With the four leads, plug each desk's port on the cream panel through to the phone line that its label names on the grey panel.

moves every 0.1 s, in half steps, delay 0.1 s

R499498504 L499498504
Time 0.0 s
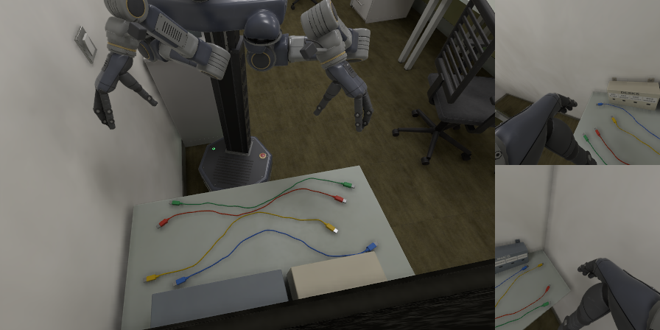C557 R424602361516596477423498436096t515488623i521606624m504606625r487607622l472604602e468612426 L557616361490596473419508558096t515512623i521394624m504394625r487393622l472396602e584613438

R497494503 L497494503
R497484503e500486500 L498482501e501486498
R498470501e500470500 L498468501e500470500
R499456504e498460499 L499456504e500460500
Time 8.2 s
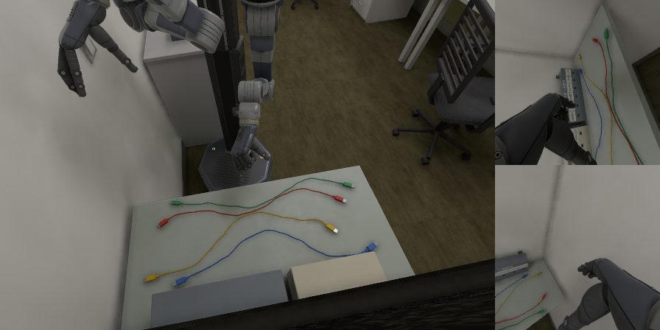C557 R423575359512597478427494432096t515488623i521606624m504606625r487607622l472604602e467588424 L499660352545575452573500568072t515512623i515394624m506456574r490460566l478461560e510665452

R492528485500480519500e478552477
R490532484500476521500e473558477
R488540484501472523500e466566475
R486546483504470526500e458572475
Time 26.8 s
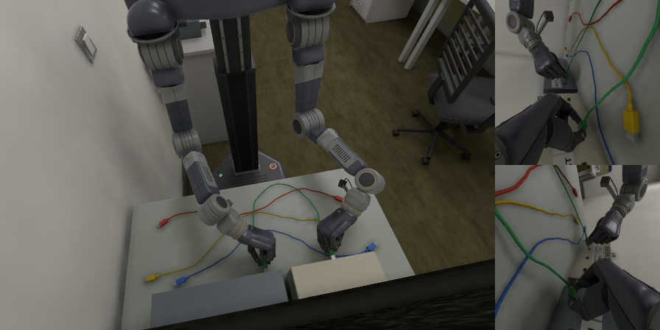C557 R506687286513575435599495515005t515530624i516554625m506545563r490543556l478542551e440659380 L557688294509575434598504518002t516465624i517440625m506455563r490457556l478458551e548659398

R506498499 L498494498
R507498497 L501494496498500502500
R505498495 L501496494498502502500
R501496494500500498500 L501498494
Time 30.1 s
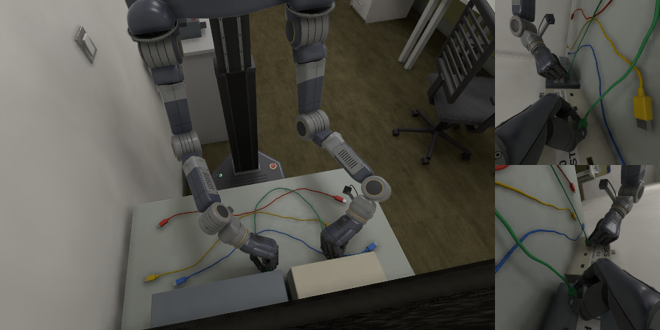C557 R508687280515576437599495516003t517531623i517554625m506545563r490543556l478542551e442655373 L558687288506575434598506516001t519463623i517439625m507455563r490457556l478458551e551655391

R499500504t501523492i504476489 L495500505t500479491i503523490
R500500502i504477489 Lt501479491
Rt502523492 Li504521491
R500500502i504478489 Lt502479492
Rt502517495i503483493 Lt502484494i503516494
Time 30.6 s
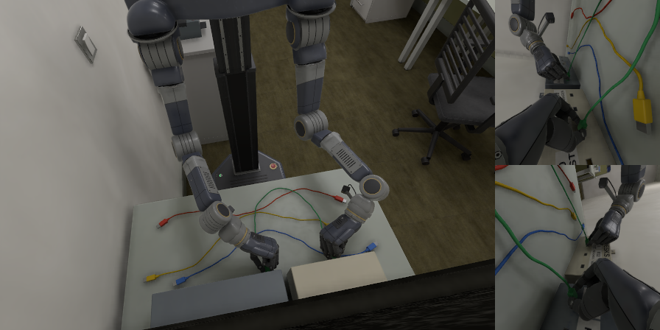C557 R508687281514575436599495516004t516530624i517554625m506545563r490543556l478542551e441656375 L558687289507574433598506517002t517464623i516440625m507455563r490457556l478458551e550656393

Rt501506499i501494498 Lt501494498i501505498
Rt500499500i499501500 Lt500501500i500499500
Rt499498500i498502500 Lt500502500i500498500
Rt500497500i499503500 Lt500503500i500497500
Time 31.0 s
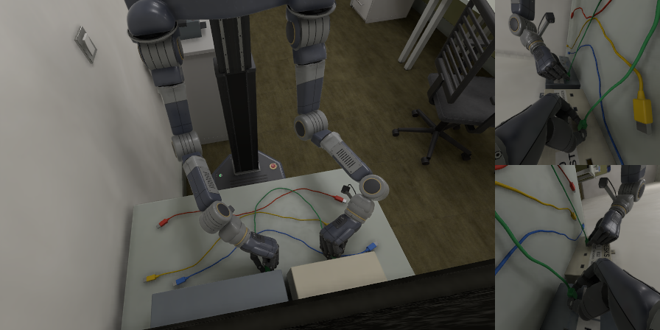C557 R508687281514575436599495516006t516529624i517555626m506545563r490543556l478542551e441656375 L558687289507574433598506517004t517466624i516439625m507455563r490457556l478458551e550657393

Rt500497500i499504500 Li499497500
Rt500497500i499509500m500500502r500498504l500498504 Li499499500
Rt499500500m500499507r500499503l500499503 L500498502t499502500m500500502r500501502l500501501
Rt499503500i499505500m500499505r500498506l500498505 Lt499503500i500499500m500499504r500503503l501502505
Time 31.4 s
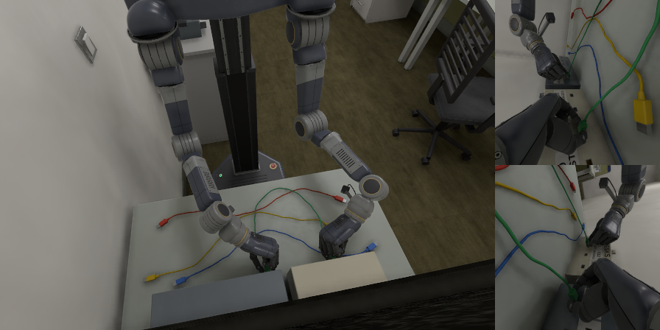C557 R508687281514575436599495516012t516525624i516560626m506545564r490543557l478541551e441656375 L557687289507574433598506517008t517468624i515436625m507455563r490457556l478458551e550657393

Rt500503500r500499504 Lm500501506r500501505l500501503
Rt500498500i499505500m500499504r500500504l500500502 Lt499505500i500495500m500501504r500501503l501503503
R499492506500504500500t500495500i500506500r500500502l501500502 L499494504500498500500t499506500i500494500m500502505r500500502l501502503
R498482512500508500500t500496500r500500502 L497488508500494500500m500500505r500500502
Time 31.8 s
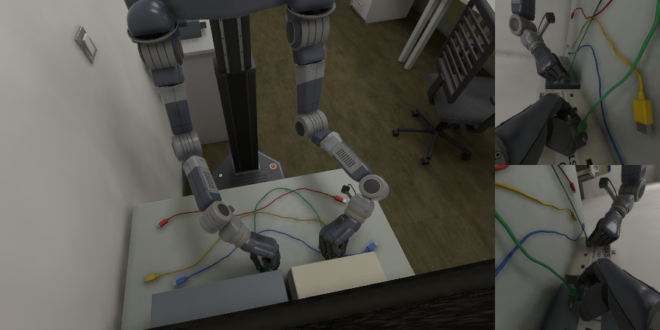C557 R508687281514575436599495516013t515527624i515567626m506543570r490541563l478539556e441656375 L557687289507574433598506517012t516472624i515434625m507456569r490459561l478460555e550657393

R493472519500512500500i500502500m500501502r500500502l500500502 L496478513500492500500m500501503r500500502l500500502
R486464526500516500500r500500502l500500502 L495470517500488500500m500500502r500500502
R470464532500520500500m500501502r500499501 L496466526500486500500r500500502l500500501
R453470537500522502500r500499501 L499468532500482500500r500500502l500500501
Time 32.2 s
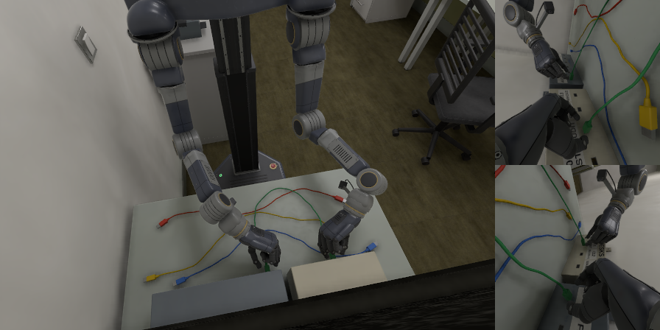C557 R507683283510575435599495509019t515523624i515571626m507543573r490541565l478539558e441659379 L557684291510574434597506522019t515477624i515429625m507457573r490459563l479461558e548658397

R433480539500524502500 L505474541500480500500r500500502l500500501
R416490539502524502500 L510482548500478500500
R408496539502524502500 L515490555502476498500
R406500539500524502500 L518496560502476498500
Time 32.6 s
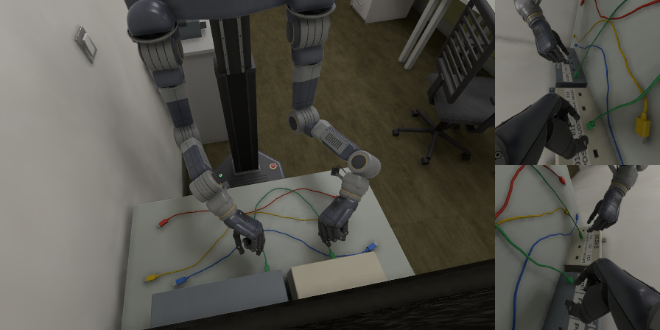C557 R492677292496576435599496489020t515523624i515571626m507544574r490540566l478539559e438663392 L559677300521574436592506538019t515477624i515429625m507457574r490459565l479462559e545662406

R406500539500524502500 L520500562502476498500
R404500539502524502500 L522500561502476498500
R404504539502524502500 L521504558502476498500
R406506539502526502500 L519508556502474498500
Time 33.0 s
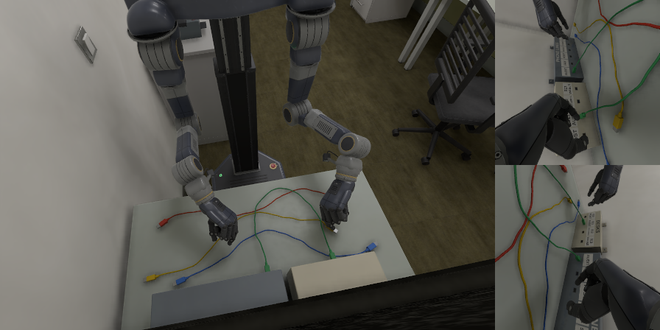C557 R471677301484576437596497471020t515523624i515571626m507544574r490540566l478539559e436665407 L564677313533575443584504554019t515477624i515429625m507457574r490459566l479461559e542664419

R407510537502528502500 L517514554502474498500
R407516537500528502500 L516518549502476498500
R409522537500528502500 L514522547502476498500
R409526537500530502500 L515522545502476498500
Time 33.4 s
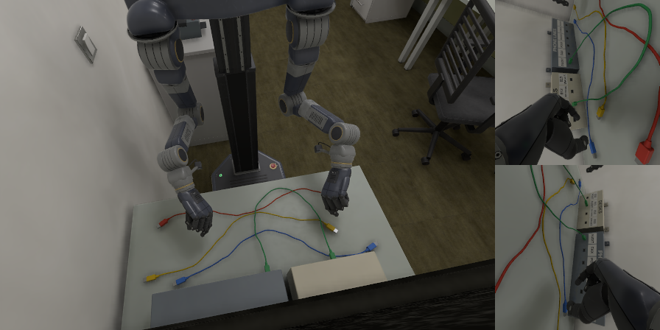C557 R452679308472576441589498455020t515523624i515571626m507544574r490540566l478539559e438664422 L568679324543575450573503568019t515477624i515429625m507457574r490459566l479461559e539665432

R409526537502532502500 L515524543500476498500
R411526536502530502500 L515524543500474498500
R420522531500526502500 L514522539502478498500
R431520527500524502500 L511516532502482498500
